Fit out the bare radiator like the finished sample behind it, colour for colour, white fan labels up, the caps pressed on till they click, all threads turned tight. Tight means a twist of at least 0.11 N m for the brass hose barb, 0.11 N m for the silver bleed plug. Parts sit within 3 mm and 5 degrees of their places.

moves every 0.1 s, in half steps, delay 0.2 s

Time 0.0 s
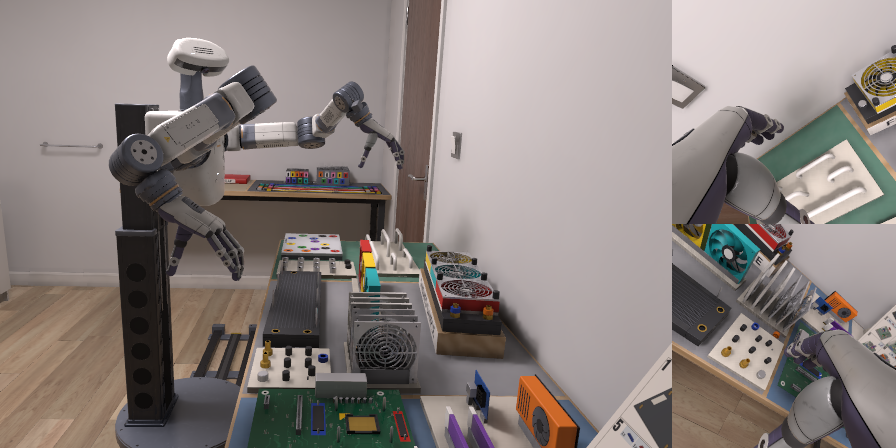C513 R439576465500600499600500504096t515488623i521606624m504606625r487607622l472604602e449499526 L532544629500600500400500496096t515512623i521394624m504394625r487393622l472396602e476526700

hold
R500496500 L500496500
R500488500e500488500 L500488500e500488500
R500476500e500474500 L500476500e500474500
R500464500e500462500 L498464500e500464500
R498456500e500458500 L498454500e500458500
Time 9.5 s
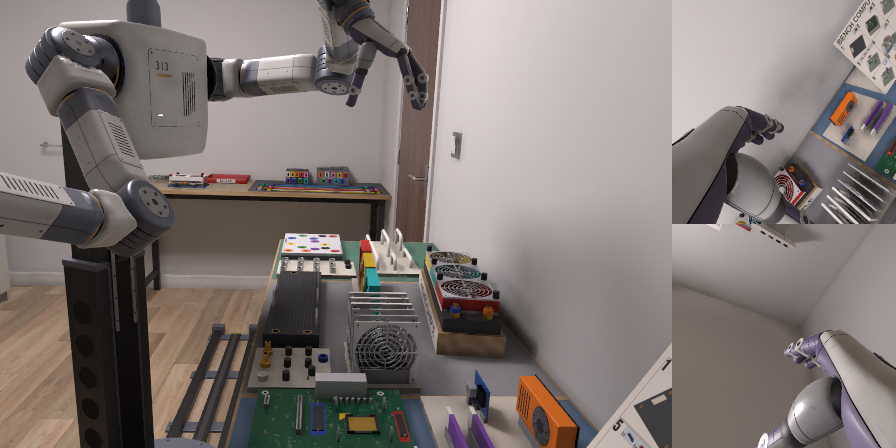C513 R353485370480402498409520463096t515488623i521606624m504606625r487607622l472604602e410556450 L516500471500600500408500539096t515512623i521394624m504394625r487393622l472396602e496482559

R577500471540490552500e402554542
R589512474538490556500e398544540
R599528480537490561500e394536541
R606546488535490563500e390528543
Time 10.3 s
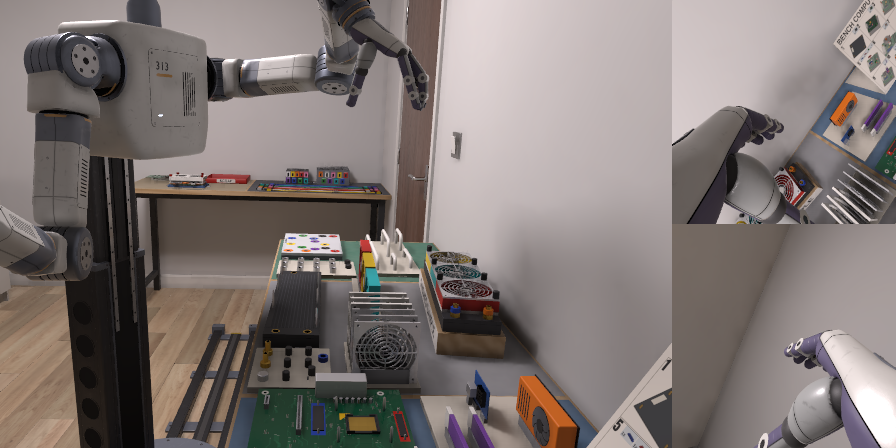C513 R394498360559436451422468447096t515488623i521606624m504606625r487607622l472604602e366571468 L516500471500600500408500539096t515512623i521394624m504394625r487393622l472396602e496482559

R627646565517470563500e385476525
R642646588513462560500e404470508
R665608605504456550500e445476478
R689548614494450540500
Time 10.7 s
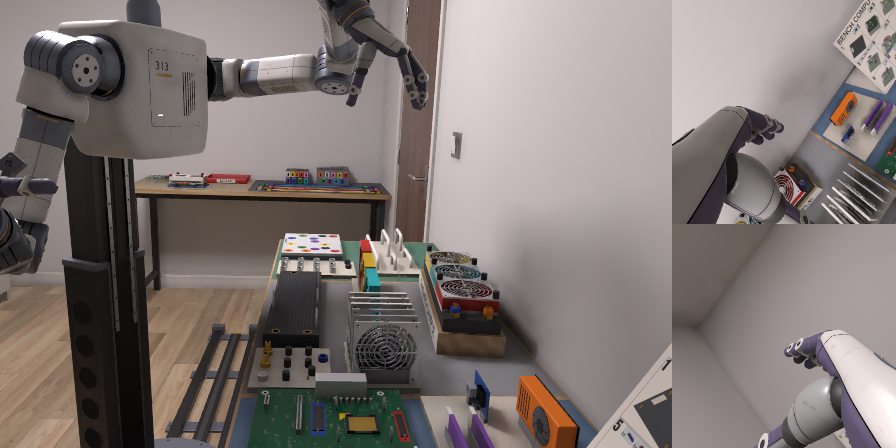C513 R422528372589480459455447428096t515488623i521606624m504606625r487607622l472604602e344567474 L516500471500600500408500539096t515512623i521394624m504394625r487393622l472396602e496482559

R703500625483448535500
R690476632475448531500
R668472643469450531500
R640478646465454531500
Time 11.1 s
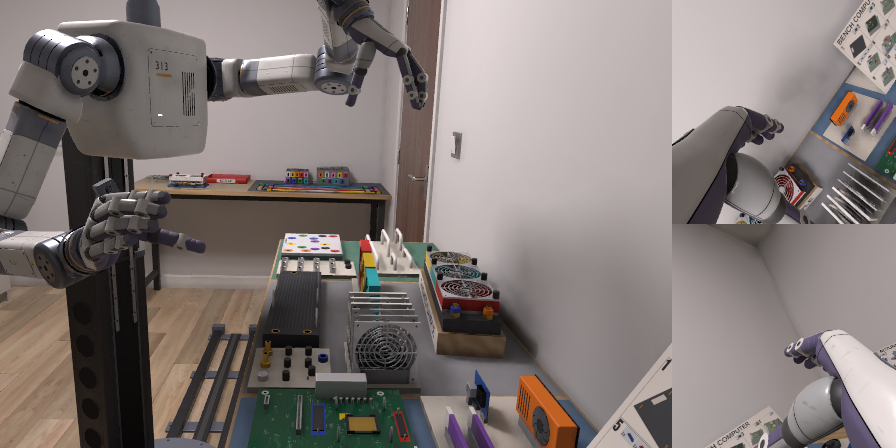C513 R467538403600509497504433426096t515488623i521606624m504606625r487607622l472604602e348565461 L516500471500600500408500539096t515512623i521394624m504394625r487393622l472396602e496482559

R612488645461458532500
R584500637459462530500
R565514627455464530500
R545524610453468530500
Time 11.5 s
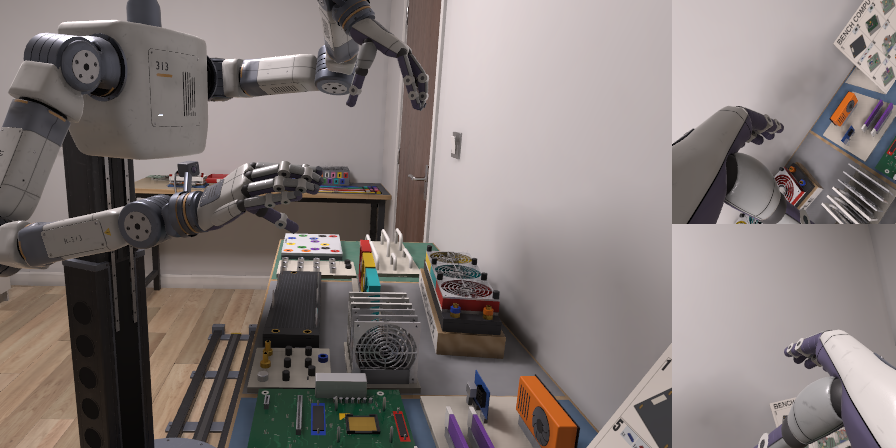C513 R489537432593532520538423449096t515488623i521606624m504606625r487607622l472604602e359561445 L516500471500600500408500539096t515512623i521394624m504394625r487393622l472396602e496482559

R528534595451472530500
R511544580451476528500
R499550564451478528500
R490552544453480526500e524444441
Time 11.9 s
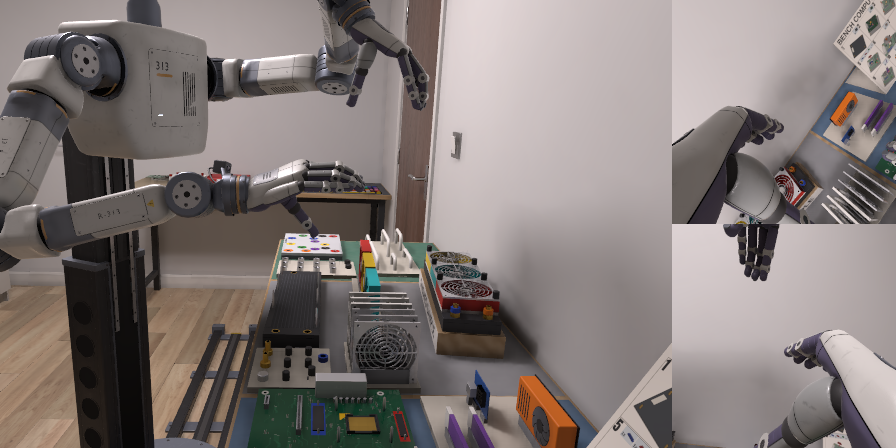C513 R497546455577560523563423487096t515488623i521606624m504606625r487607622l472604602e366552432 L516500471500600500408500539096t515512623i521394624m504394625r487393622l472396602e496482559

R481556529453482526500e520440443
R475558513455486526500e514444451
R468558499457488524500e510446458
R464552490461490524500e508446460
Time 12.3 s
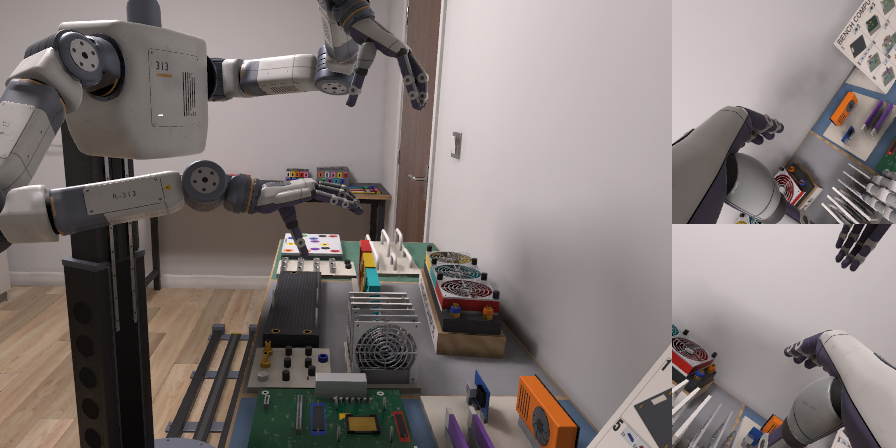C513 R492561464559581505577442525096t515488623i521606624m504606625r487607622l472604602e370541421 L516500471500600500408500539096t515512623i521394624m504394625r487393622l472396602e496482559

R461544484471494525500e508446464
R463532480483500527500e507446468
R465522475495504526500e505444470
R467512477503508524500e503446474
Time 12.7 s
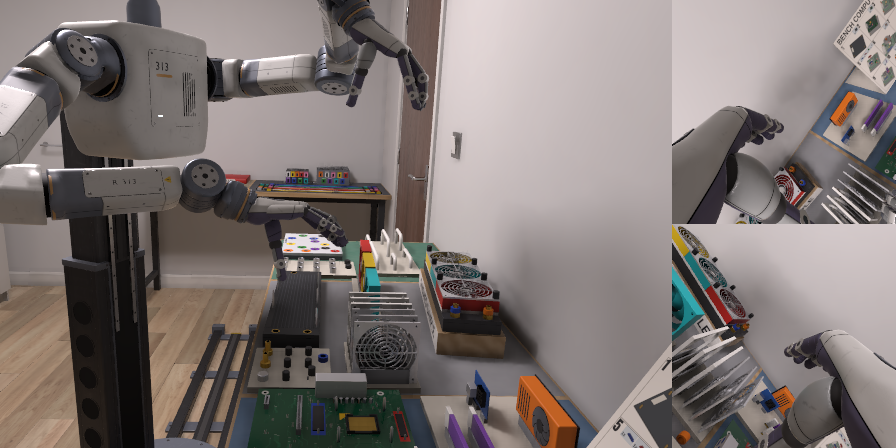C513 R483571460544589488585464539096t515488623i521606624m504606625r487607622l472604602e371530413 L516500471500600500408500539096t515512623i521394624m504394625r487393622l472396602e496482559

R469506477509512522500e501450478
R471502477511516522500e499456482
R473502479511516520500e497460484
R473500481509514518500e497462486
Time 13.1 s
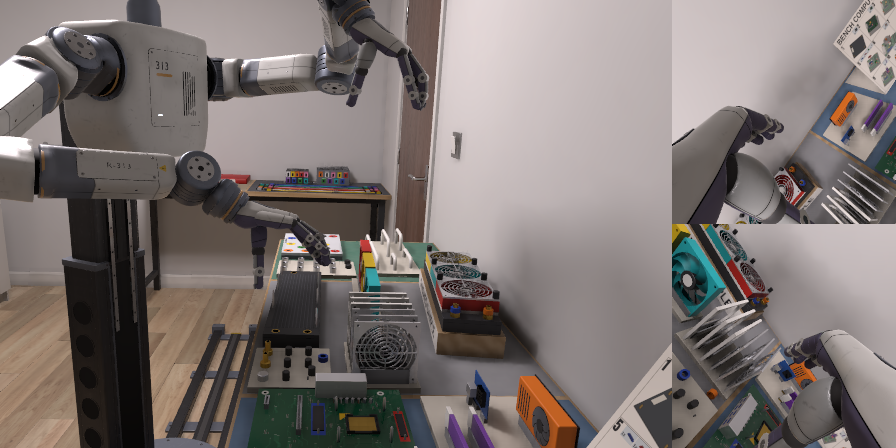C513 R477573455529595489591476532096t515488623i521606624m504606625r487607622l472604602e371519408 L516500471500600500408500539096t515512623i521394624m504394625r487393622l472396602e496482559

R473500481509514518500e493466488
R473500481509516516500e494472492
R475500481509516514500e492474492
R477498483507514512500e492478494
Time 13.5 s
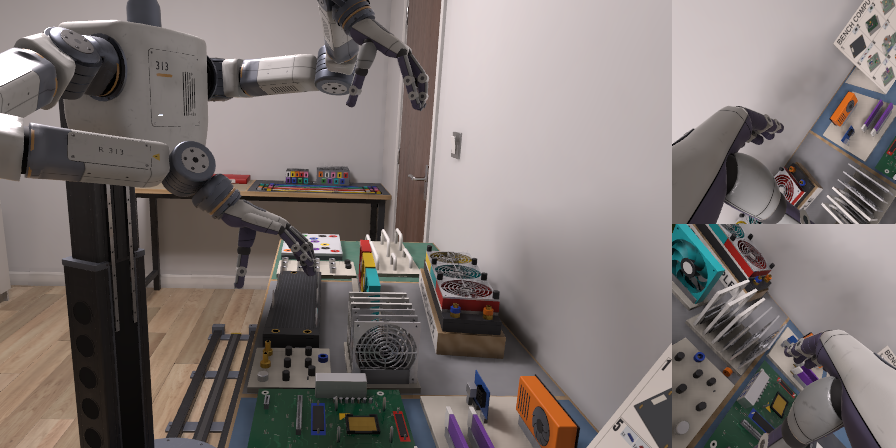C513 R469573451514599494598488519096t515488623i521606624m504606625r487607622l472604602e370512406 L516500471500600500408500539096t515512623i521394624m504394625r487393622l472396602e496482559

R479498485507512512500e494480496
R482500489504510510500e494482496
R484500489504508508500e494486498
R488498491504508508500e496484496
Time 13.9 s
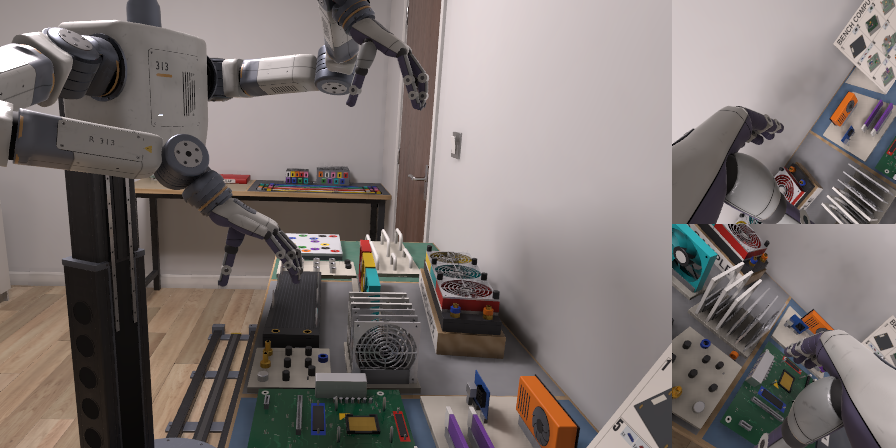C513 R465573448506600497599495510096t515488623i521606624m504606625r487607622l472604602e368508405 L516500471500600500408500539096t515512623i521394624m504394625r487393622l472396602e496482559

R490498492504506506500
R492500494502504504500
R494500498500504502500
hold
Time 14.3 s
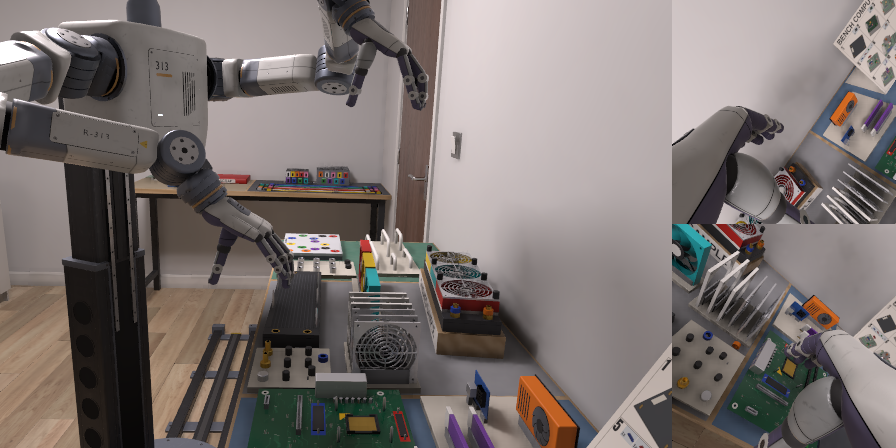C513 R462573446501600500600499505096t515488623i521606624m504606625r487607622l472604602e367505404 L516500471500600500408500539096t515512623i521394624m504394625r487393622l472396602e496482559

R500500500500500500500
hold
hold
hold
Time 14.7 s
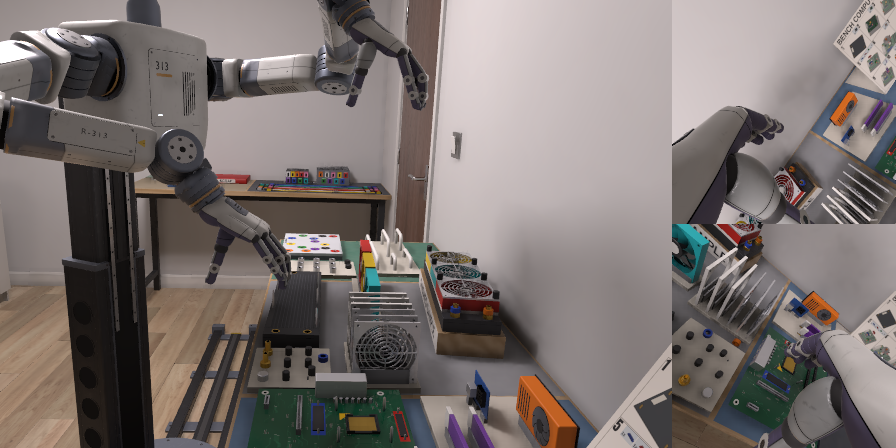C513 R461573446500600500600500503096t515488623i521606624m504606625r487607622l472604602e367505404 L516500471500600500408500539096t515512623i521394624m504394625r487393622l472396602e496482559

hold
Ri501500500r500492501l500499501
Ri502500500m501500500r500462496l502480507
Ri502500500m502500500r502438471l505448498
Rm502500500r502449450l507439471
Rr503477453l505461452
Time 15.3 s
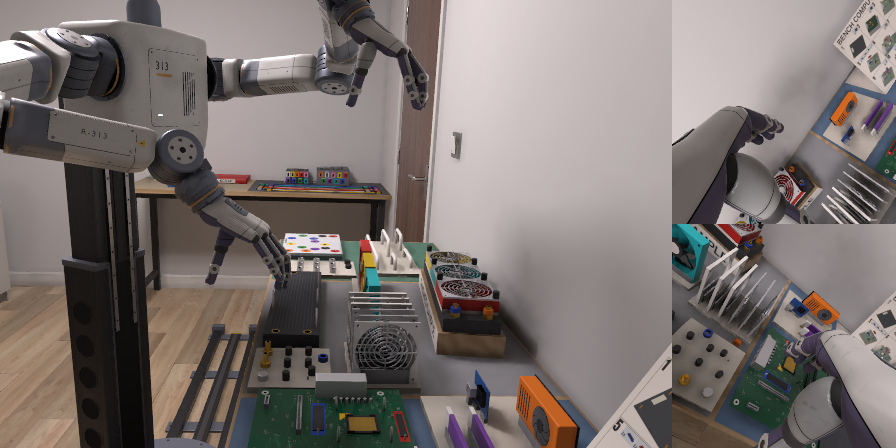C513 R461573446500600500600500503096t515488623i523605624m505606625r487578620l473590608e367505404 L516500471500600500408500539096t515512623i521394624m504394625r487393622l472396602e496482559

Rl502488465
Rl500501484
Rr500500498
R503512512t500511501i500485501m500488500r500500499l500501497
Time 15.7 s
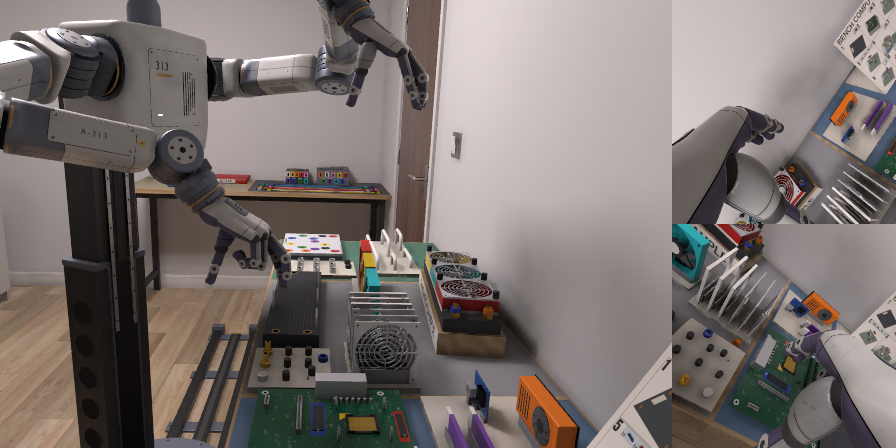C513 R461573446500600500600500503096t515488623i523606624m506606625r490540568l479538564e367505404 L516500471500600500408500539096t515512623i521394624m504394625r487393622l472396602e496482559

R503536534t500512501r500500499
R506558554t500513501i501488500m500488500
R509568562t500512500i501489500m500488500
R507570566t500512500i500488500m500488500
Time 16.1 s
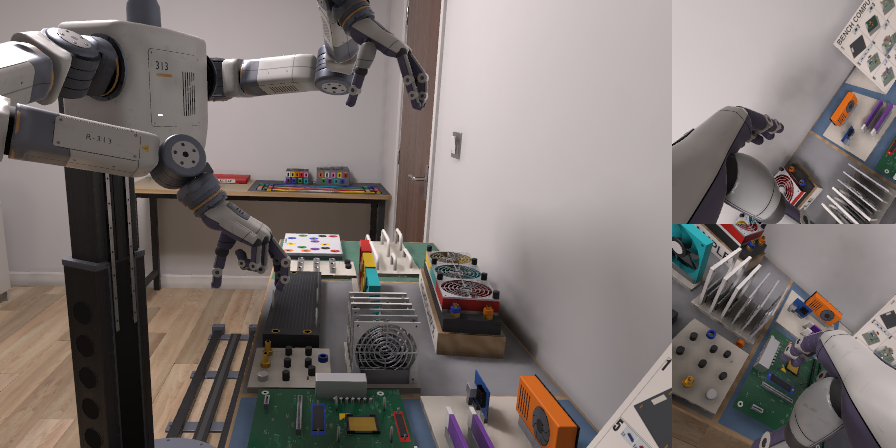C513 R462578451500600500600500503079t515499624i523591625m506595625r490540566l478539560e371511405 L516500471500600500408500539096t515512623i521394624m504394625r487393622l472396602e496482559

R507572568t500511500i500488500m500488500
R507572568t500511500i500490500m500488500e543562528
R507572566t500510500i500495500m500495500
R507570566t500503500i500497500m500495500
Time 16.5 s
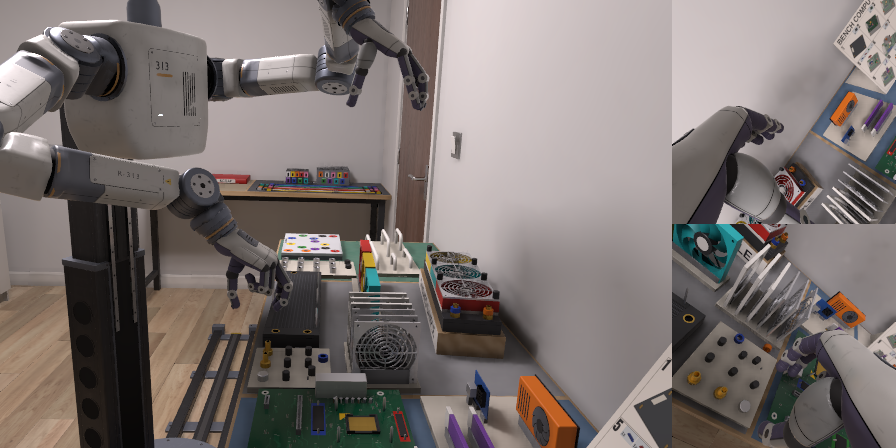C513 R463593465500600500600500503051t515513625i524577626m506580625r490540566l478539560e380524411 L516500471500600500408500539096t515512623i521394624m504394625r487393622l472396602e496482559

R509570566t500503500m500496500
R506566556t500502499i500497499m500497499
R504556536500500500500t501512498i499493499m500494498r500500498l501500498
R501540520t500503500i500498500m500498500r500500499l501500500
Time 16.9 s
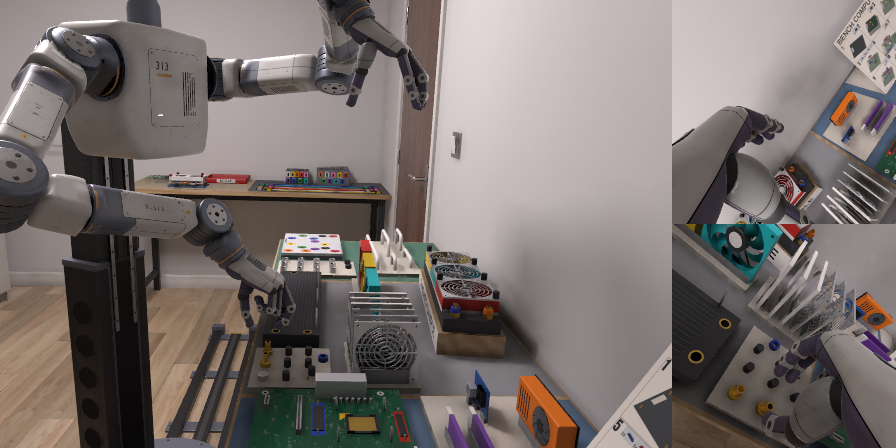C513 R465608479500600500600500503038t515520625i524573625m506573625r490540566l478539560e387538419 L516500471500600500408500539096t515512623i521394624m504394625r487393622l472396602e496482559

Rt500508499i500497500m500496500r500500498l500500498
R500504500t499495501i500504501m500503501r500500501l500500501
hold
hold
